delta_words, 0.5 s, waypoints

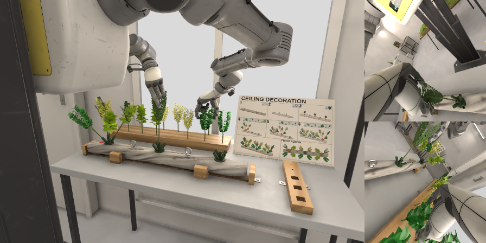R 116 268 1021, 2 97 26, -99 -1 12, 42, tips 12 10 134, 16 89 135, 7 47 80, -11 44 71. L -96 170 848, 27 96 5, -18 0 98, 32, tips 13 -16 134, 17 -79 136, 7 -48 68, -11 -47 60. Base. Camera 397, 0 27 96, 100 0 0

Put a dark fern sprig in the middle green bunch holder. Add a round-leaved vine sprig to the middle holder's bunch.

R right 0 tipaway 0 close 17t500508500i501491500m500500495r500500496 L down 27 tipaway 0 close 14t501491499i501509498m500500500r500500500 B500500500
